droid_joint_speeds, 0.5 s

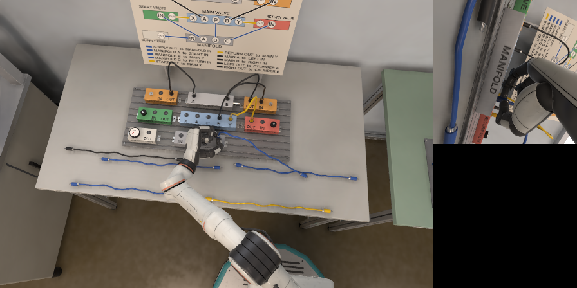R joints -52 45 89 112 -80 -101, 667 338 65, 48 -81 -35, 87 50 4, 0, tips 25 53 154, 31 80 158, 9 64 88, -14 62 79, -32 60 71. Torso joints 469. Base. Camera 236 308 1230, 32 3 -95, 10 -100 0

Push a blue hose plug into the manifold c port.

[0.00, 0.00, 0.00, 0.00, 0.00, 0.00, 1.00, 0.000, -0.008, 0.005, -0.002, 0.009, 0.005, 0.000, -0.001, 0.003, 0.000, 0.000, 0.000, 0.000, 0.000, 0.000, 0.000, 0.000, 0.000, 0.000]
